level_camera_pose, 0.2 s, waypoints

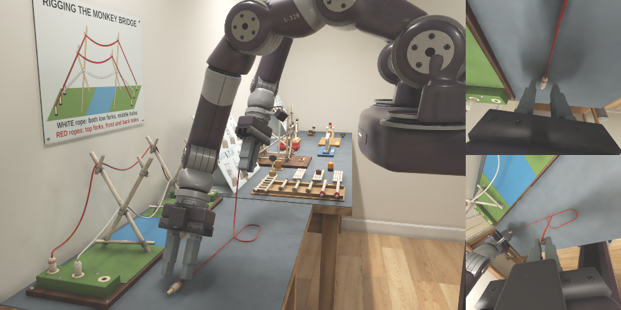R 35 224 1024, -22 88 -42, 61 46 65, 11. L -104 360 719, -17 89 -43, 92 -1 -39, 30. Base. Camera 395, 0 19 98, 100 0 0
R509556506478588458561546565011 L474590430483589457592499461030 B500500500

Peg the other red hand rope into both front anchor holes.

R509556506478588457561546564000 L474594429483589458592500461030
